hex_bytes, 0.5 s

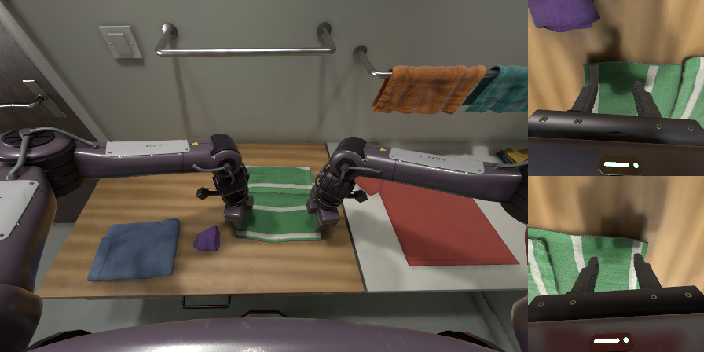R 162 619 308, -4 100 4, 11 4 -99, 50. L -72 620 317, 4 100 4, 11 -4 99, 50. Base. Head 0 52. Camera 1454, 0 79 61, 100 0 0

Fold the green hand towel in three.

7788CA89A7978719438BD76F74489B8778726BA8BD800800800800800
